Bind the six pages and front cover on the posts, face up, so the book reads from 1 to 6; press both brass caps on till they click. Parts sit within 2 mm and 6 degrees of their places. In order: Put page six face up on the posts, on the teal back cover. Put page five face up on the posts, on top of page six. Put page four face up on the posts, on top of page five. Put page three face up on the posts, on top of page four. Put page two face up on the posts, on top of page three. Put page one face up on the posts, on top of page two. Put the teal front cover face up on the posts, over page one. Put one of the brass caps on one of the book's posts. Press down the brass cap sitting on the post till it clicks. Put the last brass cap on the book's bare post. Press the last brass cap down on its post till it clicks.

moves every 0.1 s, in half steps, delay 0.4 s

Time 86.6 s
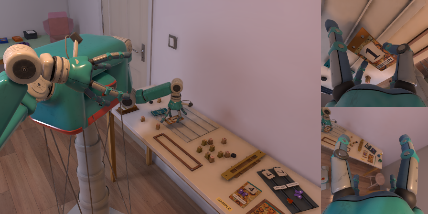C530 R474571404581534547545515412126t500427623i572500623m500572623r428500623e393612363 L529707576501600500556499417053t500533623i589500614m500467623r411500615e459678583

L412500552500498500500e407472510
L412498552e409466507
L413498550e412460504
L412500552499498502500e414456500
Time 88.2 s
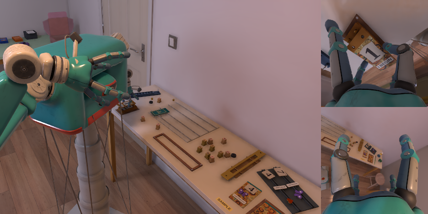C530 R474570404581534547545515412126t500427623i572500623m500572623r428500623e393612363 L452710621499600500560500420053t500533623i589500614m500467623r411500615e392649585

L502498501
L510500507498498499500
L520502514
L522504514498500499500
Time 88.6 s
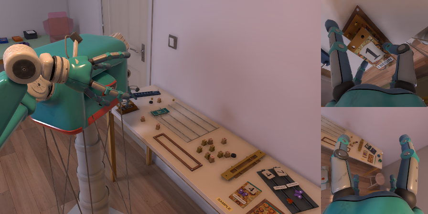C530 R474571404581534547545515412126t500427623i572500623m500572623r428500623e393612363 L450711623499600500560501420053t500533623i589500614m500467623r411500615e391648584

L519504511498500499500
L510506507
L502510501
L500512500
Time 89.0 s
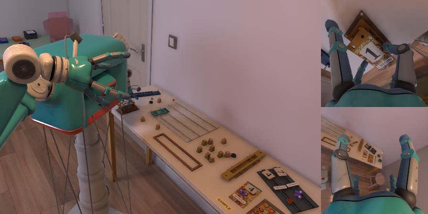C530 R474571404581534547545515412126t500427623i572500623m500572623r428500623e393612363 L452711624499600499560500420053t500533623i589500614m500467623r411500615e393649586

L500512500
L500514500
L498516499
L498512499
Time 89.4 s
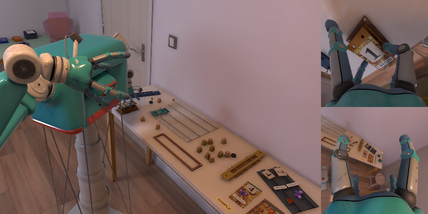C530 R474571404581534547545515412126t500427623i572500623m500572623r428500623e393612363 L454714626499600498560499420053t500533623i589500614m500467623r411500615e395651588

hold
hold
hold
Lt500499500i502500498m500501500r498500498
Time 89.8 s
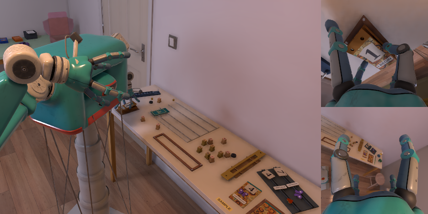C530 R474571404581534547545515412126t500427623i572500623m500572623r428500623e393612363 L455717626500600498560499420052t500533623i589500614m500467623r411500615e396652588

Lt500501500i501500500m500501500r499500500
Lt500502500m500498500
Lt500503500i501500499m500497500r499500499
Lt500504500m500495500
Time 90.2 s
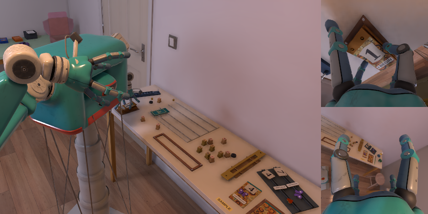C530 R474571404581534547545515412126t500427623i572500623m500572623r428500623e393612363 L454717626500600498560499420052t500533623i589500614m500467623r411500615e396652587

Lt500505500i502500499m500494500r498500499
Li505500496r495500496
Li505500496r494500495
Li505500496
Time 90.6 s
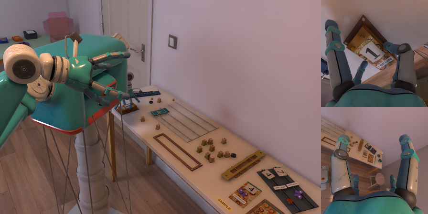C530 R474571404581534547545515412126t500427623i572500623m500572623r428500623e393612363 L454717626500600498560499420057t500536623i589500614m500466623r411500615e396652587

Lr496500497
L500488500i502500498
L502470501i501500499
L516460499
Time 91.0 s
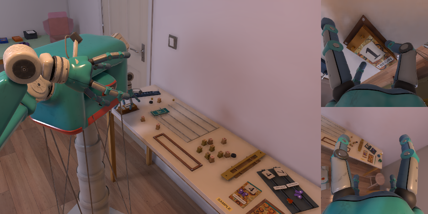C530 R474571404581534547545515412126t500427623i572500623m500572623r428500623e393612363 L454717626500600498560499420066t500540623i593500611m500461623r407500611e396652587

L540458494500502500500i502500498
L567466489500504500500
L589478484502506501500
L602486483502506501500
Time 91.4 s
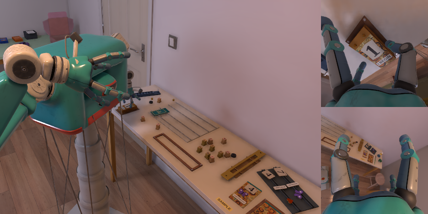C530 R474571404581534547545515412126t500427623i572500623m500572623r428500623e393612363 L455715626500600498560499420066t500540623i595500610m500461623r404500609e395652588

L604492484500506500500
L602500483500508500500
L602506483501508498500
L598512483501506498500
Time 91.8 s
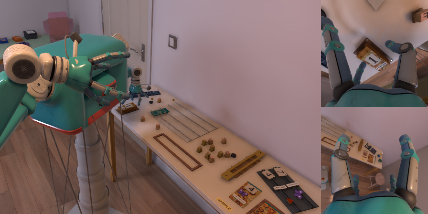C530 R474571404581534547545515412126t500427623i572500623m500572623r428500623e393612363 L471707623500600499558500418066t500540623i594500610m500460623r404500609e403656595

L591520484500504500500
L576522488500504500500
L552518493
L528510495500502500500
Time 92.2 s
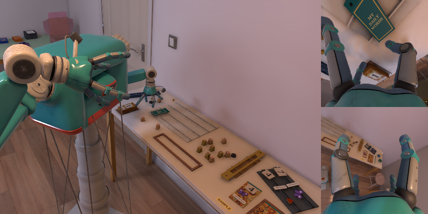C530 R474571404581534547545515412126t500427623i572500623m500572623r428500623e393612363 L494708619500600500553500415066t500540623i594500610m500460623r404500609e422665603

L510504498
hold
hold
hold
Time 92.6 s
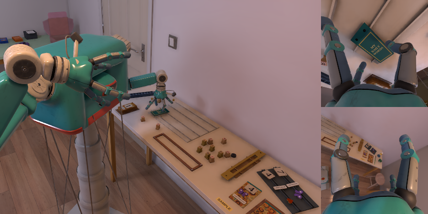C530 R474571404581534547545515412126t500427623i572500623m500572623r428500623e393612363 L509713617500600500551500414066t500540623i594500610m500460623r404500609e438669605

L497512501501500498500t500497499i502500498m500503500
L497526503t500491498i500500499m500513498r502500501e489498499
L497530501t500496499i502500498m500505499r501500500
L499528502t500490498i500500499m500514497r503500502
L500516500t500504501i503500497m500495501r498500498
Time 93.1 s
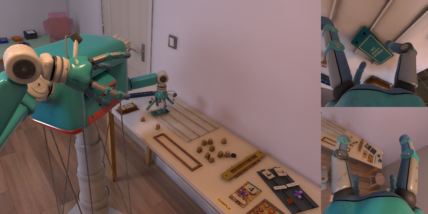C530 R474571404581534547545515412126t500427623i572500623m500572623r428500623e393612363 L509713617499600500551500414066t500540623i594500610m500460623r404500609e440669604

Lr499500499
Lt500505501i506500495m500492502
Lr499500500
Lt500496500i504500496m500504500r499500499
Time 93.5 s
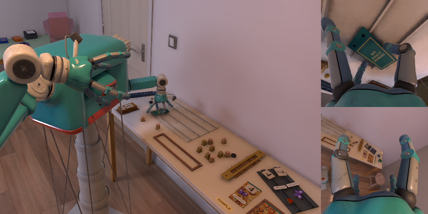C530 R474571404581534547545515412126t500427623i572500623m500572623r428500623e393612363 L509720617500600500550500414052t500534622i593500612m500469622r406500610e438670604

Lm500505500
hold
Lt500496500m500504500
Lt500498500i502500498r498500499
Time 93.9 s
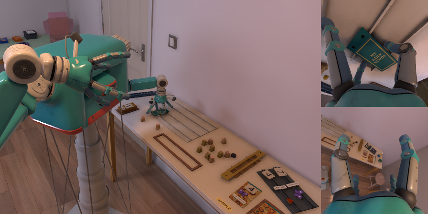C530 R474571404581534547545515412126t500427623i572500623m500572623r428500623e393612363 L509721617500600500550500414061t500538623i593500611m500463623r405500609e438670604

Li501500499m500503499r499500499
Lt500498500m500504499
Li501500499
Lr502500502
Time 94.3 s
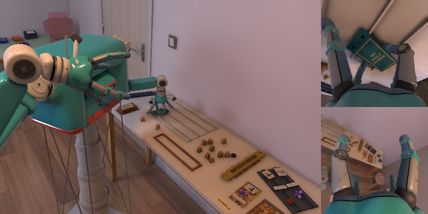C530 R474571404581534547545515412126t500427623i572500623m500572623r428500623e393612363 L509721617500600500550500414054t500534623i593500611m500466623r407500611e438670604

Lr503500502
hold
L499496502i502500498r501500500
L500482500r501500500
L498464499
L491452500
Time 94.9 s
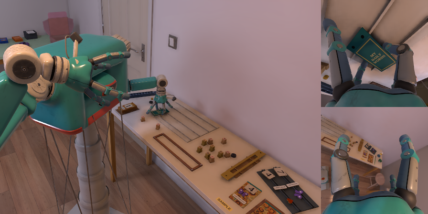C530 R474571404581534547545515412126t500427623i572500623m500572623r428500623e393612363 L509720617500600500550500414053t500533623i591500613m500467623r408500612e438670604

L481450502
L451458506500498500500
L420470507500496500500
L404484509498494499500
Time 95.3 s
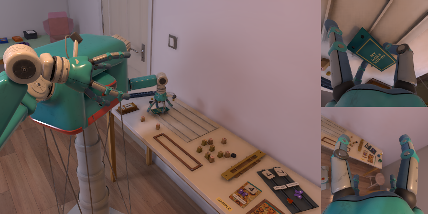C530 R474571404581534547545515412126t500427623i572500623m500572623r428500623e393612363 L509715617500600500551500414053t500533623i590500614m500467623r410500613e438669604

L401494510498494499500
L399498509500494500500e407464473
L401500510
L398500511499494502500
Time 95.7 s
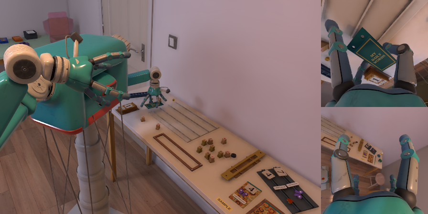C530 R474571404581534547545515412126t500427623i572500623m500572623r428500623e393612363 L496708618501600500552500415053t500533623i589500614m500467623r410500613e429667604

L401502510499494502500
L406508508500494500500
L414510509500494500500
L435510508
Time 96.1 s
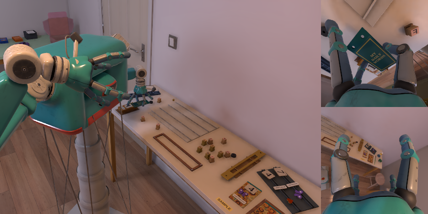C530 R474571404581534547545515412126t500427623i572500623m500572623r428500623e393612363 L473708620501600500556500417053t500533623i589500614m500467623r410500613e408659598

L458508505499498502500
L479504502
hold
hold
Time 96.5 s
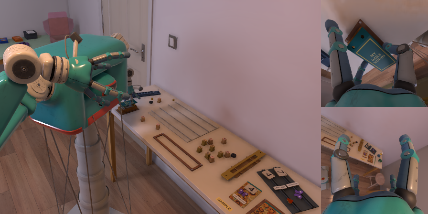C530 R474571404581534547545515412126t500427623i572500623m500572623r428500623e393612363 L454709622500600500560500420053t500533623i589500614m500467623r410500613e393650587

hold
hold
hold
L503498499
